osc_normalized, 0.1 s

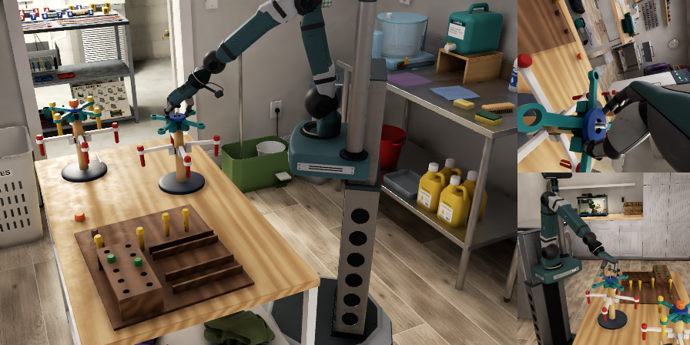R 553 54 272, 28 -36 -89, 78 62 0, 35, tips 16 12 124, 16 80 125, 7 44 63. Base. Camera -40 1785 978, 15 -88 -46, -98 -17 0

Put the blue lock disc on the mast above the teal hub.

[0.000, 0.000, 0.000, 0.000, 0.000, 0.000, 0.29, -0.005, -0.031, 0.000, 0.006, 0.026, 0.000, 0.000, 0.000, 0.000, 0.000, 0.000, 0.000]
